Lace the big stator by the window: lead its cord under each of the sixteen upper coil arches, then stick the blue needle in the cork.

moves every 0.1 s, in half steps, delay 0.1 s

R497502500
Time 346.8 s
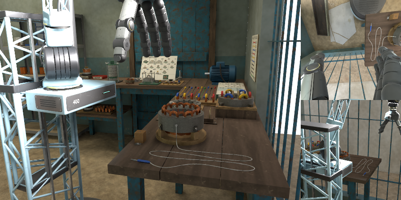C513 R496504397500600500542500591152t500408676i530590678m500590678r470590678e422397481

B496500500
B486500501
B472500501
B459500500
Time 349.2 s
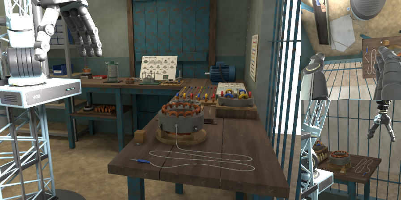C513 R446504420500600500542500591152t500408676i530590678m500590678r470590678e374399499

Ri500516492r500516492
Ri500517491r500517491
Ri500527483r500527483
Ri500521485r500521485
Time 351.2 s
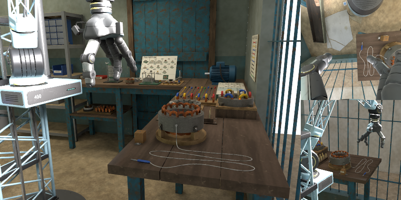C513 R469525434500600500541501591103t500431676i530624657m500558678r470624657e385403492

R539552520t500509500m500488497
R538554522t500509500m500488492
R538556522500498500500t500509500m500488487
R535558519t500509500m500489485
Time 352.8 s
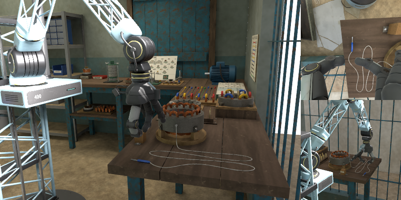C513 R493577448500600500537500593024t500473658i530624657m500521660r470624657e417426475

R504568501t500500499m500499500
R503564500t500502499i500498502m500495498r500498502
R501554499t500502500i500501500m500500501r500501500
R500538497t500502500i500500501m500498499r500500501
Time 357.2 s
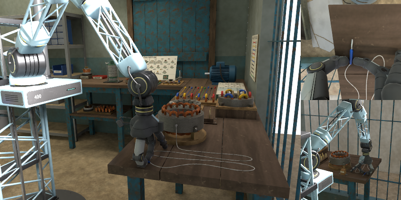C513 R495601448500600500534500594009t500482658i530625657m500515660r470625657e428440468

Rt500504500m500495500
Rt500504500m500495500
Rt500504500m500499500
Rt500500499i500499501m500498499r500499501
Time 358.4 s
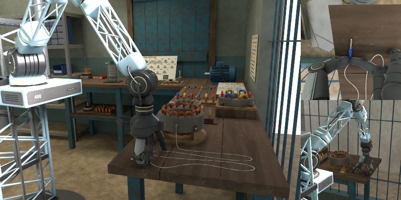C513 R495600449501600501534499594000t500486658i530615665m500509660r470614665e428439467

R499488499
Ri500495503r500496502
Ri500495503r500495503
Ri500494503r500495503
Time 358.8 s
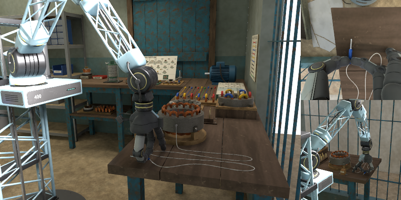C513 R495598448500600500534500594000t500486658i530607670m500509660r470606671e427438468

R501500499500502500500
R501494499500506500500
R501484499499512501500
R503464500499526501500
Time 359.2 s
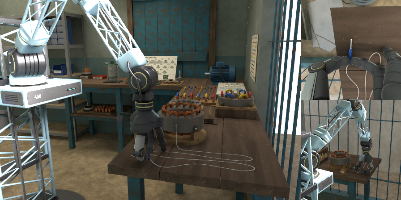C513 R495597448500600500536500593000t500486658i530601673m500509660r470602673e427437469

R508442500500538500500
R517428506500548500500
R530424510500554500500
R545428518501558501500
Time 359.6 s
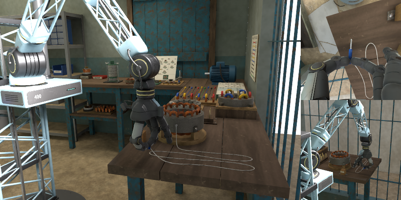C513 R497585449500600499559500581000t500486658i530600673m500509660r470602673e425431476

R556438524501558501500
R565452529500558500500
R572466536500558500500
R576482544500558500500
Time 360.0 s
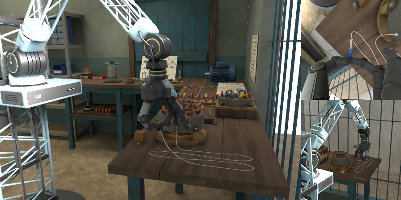C513 R509571454500600500588500548000t500486658i530600673m500509660r470602673e428427487

R576496546500556500500
R563510548500552500500
R547518546501546499500
R526520536500534497500
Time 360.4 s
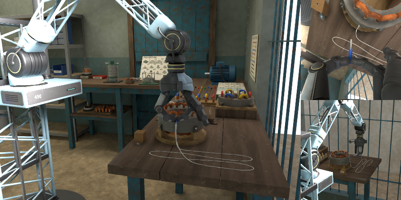C513 R524569464499600500600501508000t500486658i530601673m500509660r470602673e438431496

R511516523499520499500
R501512510500508500500
R500506500501502499500
hold
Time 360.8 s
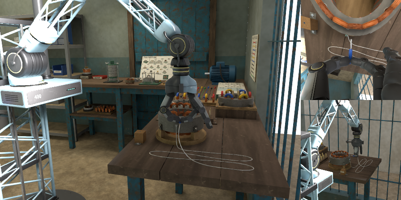C513 R528572470499600500600501491000t500486658i530601673m500509660r470602673e442433501

hold
hold
hold
hold
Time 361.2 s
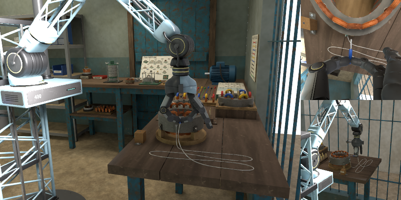C513 R528572470500600500600500491000t500486658i530601673m500509660r470602673e441432501

R508502511500498500500
R515504524500496500500
R512504533
R505502531
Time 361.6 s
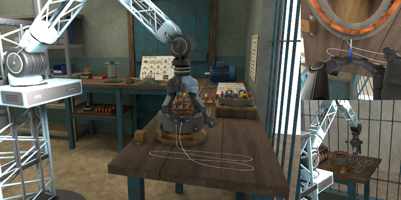C513 R530573475500600500600500493000t500486658i530601673m500509660r470602673e442433503

R501500535
R502502540
R505504543
R504506538
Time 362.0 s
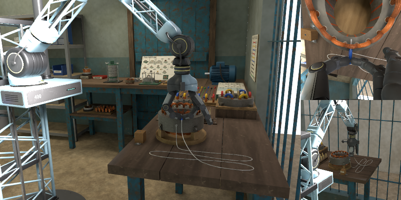C513 R530573482500600500600500493000t500486658i530601673m500509660r470602673e443432506

R501506524
R500506514t500502499m500497498r500499500
R500504506t500501500m500499500
Rt500499500m500501500r500501500
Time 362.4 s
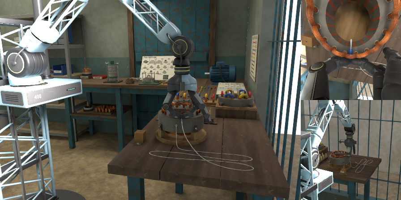C513 R531573487500600500600500493000t500486658i530601673m500509660r470601674e443431509

Rr500501500
Rt500498500m500501500
Rm500501500
Rt500496500m500503500
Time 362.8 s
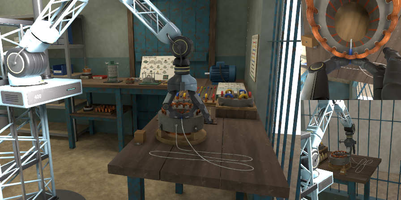C513 R531573487500600500600500493002t500484658i530601673m500510660r470602673e443431509

Rt500494500i500508496m500508500r500507495
Rt500494500i500515491r500514491
Ri500518488m500506500r500516490
Rt500499500i500515489r500515489
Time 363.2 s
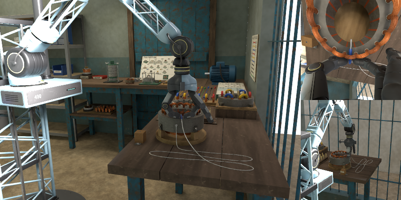C513 R531573487500600500600500493014t500479658i530610668m500517660r470611668e443431509

Ri500510492r500510492
Rt500501500i500506495r500505496
Ri500504497r500505496
Rr500503497
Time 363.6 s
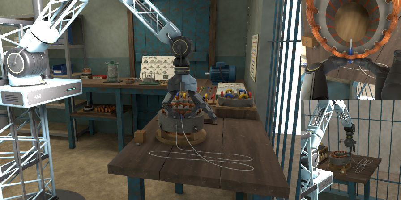C513 R531573487500600500600500493016t500479658i530623658m500518660r470622659e443431509

Rr500502498
R499500499t500498500m500502500r500502498
R500490497t500497500m500503500r500504496
R500474494t500498500m500502500
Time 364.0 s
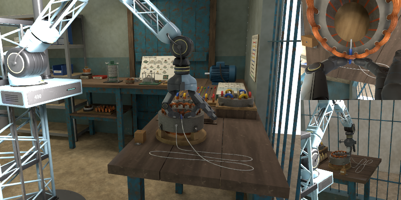C513 R531573487500600500600500493017t500479658i530625657m500519660r470622660e443431509

R500452497t500496500m500504500
R497436503t500499500m500501500
R500432517t500496500m500504500r500503497
R501440524t500493500m500507500
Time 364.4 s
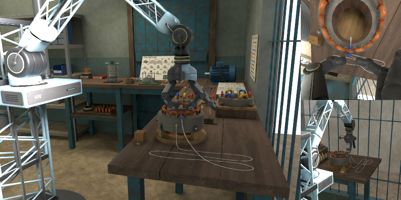C513 R531562488500600500600500492023t500476658i530625657m500522660r470622660e439427510

R501466518t500490501m500510500
R500490506t500489502m500510500r500505496
hold
Rt500495501r500504497
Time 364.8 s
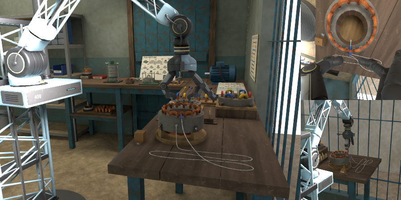C513 R531555491500600500600500493042t500466659i530625657m500532660r470623659e435423513

Rt500498500m500502500r500501499
Rt500493506m500507507
Rt500477516m500524516
Rt500459519m500543518
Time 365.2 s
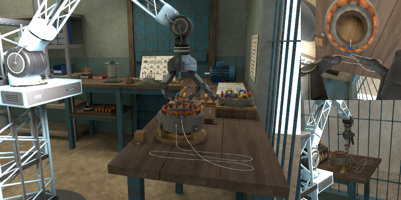C513 R531555491500600500600500493054t500461662i530625657m500538664r470624658e436423513

Rt500453512m500547511
Rt500464503
Rm500516499
Rt500492498
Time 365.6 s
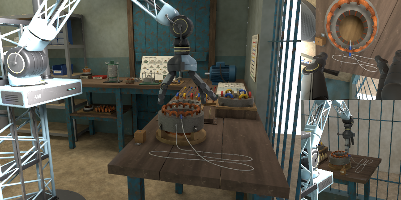C513 R531555491500600500600500493152t500412678i530625657m500588679r470623658e436423513

Rt500497499
Rt500500499m500498500
R499500499500506500500t500505500m500494500
R500500500500516500500t500508500m500491500
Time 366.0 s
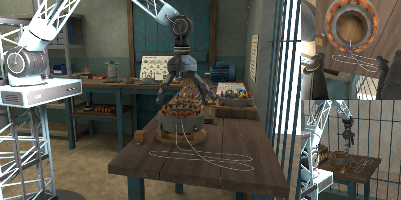C513 R531555491500600500600500491152t500410676i530625657m500588679r470623658e436423513

R500498503500530500500t500510499m500490499
R500498503500544500500t500510499m500490499
R499496501500554497500t500509499m500490499
R499496504500560497500t500507500m500490500
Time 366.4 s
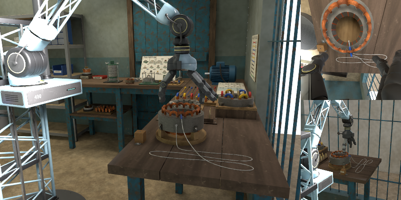C513 R531554492501600500592499461130t500422676i530625657m500575678r470623659e436423517

R499496504499564499500t500506500m500489500
R500496506499564499500t500506500m500489500
R501496507499564499500t500507500m500488500
R500498506499564499500t500508500m500488500
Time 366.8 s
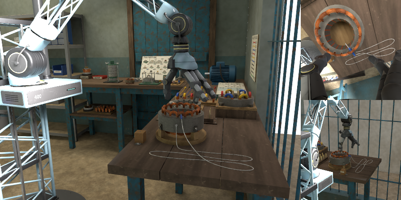C513 R531553494501600499568498427113t500428676i530625657m500564678r470623659e436422522

R499500504500564500500t500508499m500488500
R499500504500564500500t500509499m500488500
R500500506499564499500t500509500m500488500e515510555
R500500506499564499500t500509500m500488500
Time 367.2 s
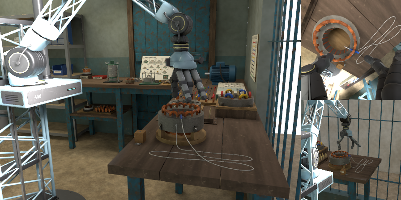C513 R531552495501600498526498404090t500436676i530625657m500550678r470623659e437423528

R501502507497564500500t500509500m500488500
R500504506499564501500t500510500m500488500
R500506506500564500500t500510500m500488500
R500506506500564500500t500510500m500488500
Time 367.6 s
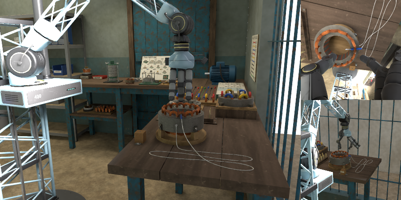C513 R531553497499600497472496404063t500448676i530625657m500534678r470623659e440425538

R500506506499564501500t500511500m500488500
R500506506499564501500t500512500m500488500
R499508504499564501500t500512500m500490500
R500508503499564501500t500512500m500495500
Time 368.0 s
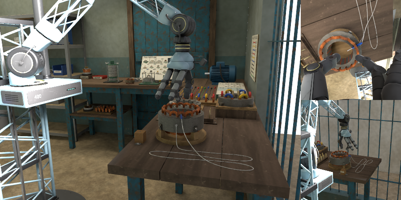C513 R531553498497600497435495424040t500458676i530625657m500522678r470623659e442427543

R501510504499564501500t500512500m500496500
R500512506499564501500t500512500
R500512506500562500500t500512500
R499512504500562500500
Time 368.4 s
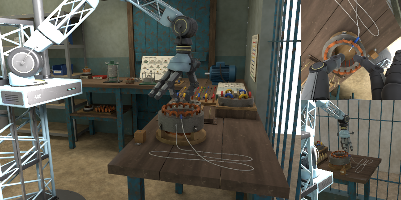C513 R531555500494600498405494468020t500473676i530625657m500517678r470623659e446432549

R500510503500558500500t500502499i500499501m500495498r500500499
R500508503501550501500t500501500i500500499m500500501r500502498
R499508501501534501500t500503500m500501500r500502498
R499510499500520500500t500501500m500499500
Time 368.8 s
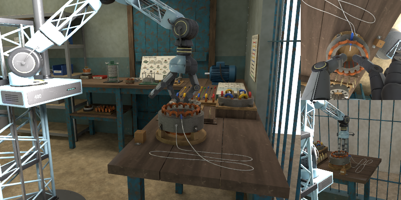C513 R531557501493600501400493504015t500477676i530622659m500516678r470621660e448435553

R499520501500510500500t500505499i500499500m500494498r500501499
R499534499t500502500i500504496m500501500r500503497
R500542497t500501500m500501500
R500540497t500502501i500507494m500504501r500505496
